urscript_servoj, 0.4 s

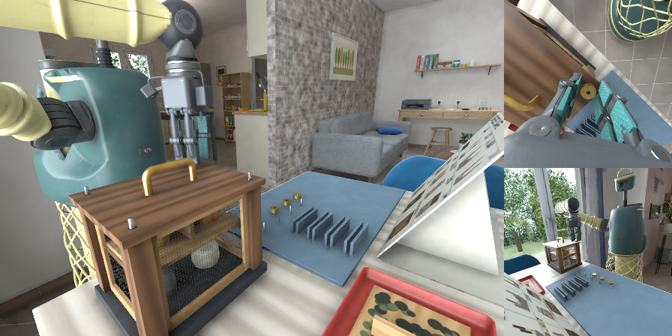R joints 127 50 68 119 -67 -86 -131, 617 -190 216, 1 -1 -100, -24 97 -1, 33. Torso joints 490. Base. Camera 970 -546 328, -49 82 -29, 86 50 -3
servoj([2.2131, 0.8776, 1.1893, 2.0684, -1.1747, -1.5013, -2.2840])
rq_move(180)
set_torso([0.490])
set_base([0.000, 0.000, 0.0000])

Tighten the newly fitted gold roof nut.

servoj([2.2136, 0.8761, 1.1868, 2.0669, -1.1733, -1.4986, -2.2740])
rq_move(228)
set_base([0.000, 0.000, 0.0001])
